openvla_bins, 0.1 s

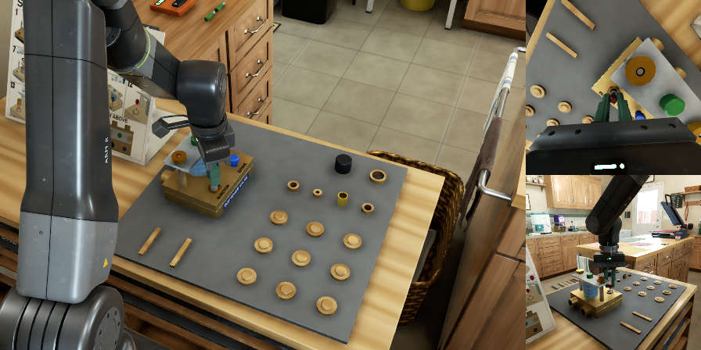R -99 2 1066, 1 71 71, -35 -66 67, 13. Base. Camera 1677, -1 -71 -71

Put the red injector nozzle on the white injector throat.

128 129 130 128 128 128 20 128 128 128
